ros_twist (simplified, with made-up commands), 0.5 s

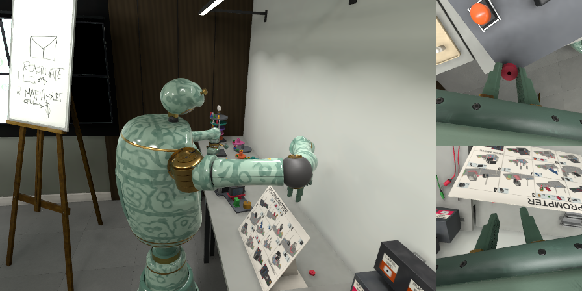R 488 -194 359, 0 0 -100, -20 98 0, 34. L 428 606 164, -1 0 -100, -71 -71 0, 24. Base. Camera -153 -986 919, 34 88 -35, 94 -34 4

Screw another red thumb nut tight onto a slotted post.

right_twist: {linear: {x: 0.000, y: 0.000, z: 0.000}, angular: {x: 0.00, y: 0.00, z: 0.00}}
right_gripper: {position: 0.034}
left_twist: {linear: {x: 0.001, y: 0.000, z: -0.012}, angular: {x: 0.00, y: 0.00, z: 0.00}}
left_gripper: {position: 0.000}
cmd_vel: {linear: {x: 0.000, y: 0.000}, angular: {z: 0.000}}
